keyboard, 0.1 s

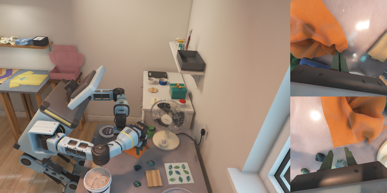R 26 1072 1032, 0 100 0, 49 0 87, 36. L -115 1090 1152, 0 100 1, -99 0 -17, 2. Base. Camera 1129, 3 52 86, 100 -6 0

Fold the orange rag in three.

R> a1 f7 w2 e1
